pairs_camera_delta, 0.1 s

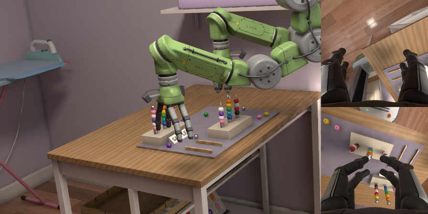R 238 -72 2006, 10 96 27, -32 28 -91, 24, tips 18 -20 146, 18 20 147, -18 20 147, -18 -20 146. L 41 73 1661, 11 96 27, -43 -20 88, 126, tips 18 74 147, 18 -74 147, -18 -74 147, -18 74 147. Base. Camera 676, -11 -96 -27

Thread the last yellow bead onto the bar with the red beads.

R: position x=+43 y=-11 z=+38 rotation rx=+1.8 ry=+14.6 rz=+3.3 grip=-1 thumb thumb_x=+0 thumb_y=+0 thumb_z=+0 index index_x=+0 index_y=+0 index_z=+0 middle middle_x=+0 middle_y=+0 middle_z=+0 ring ring_x=+0 ring_y=+0 ring_z=+0 | L: position x=+0 y=+0 z=+0 rotation rx=+0.0 ry=+0.0 rz=+0.1
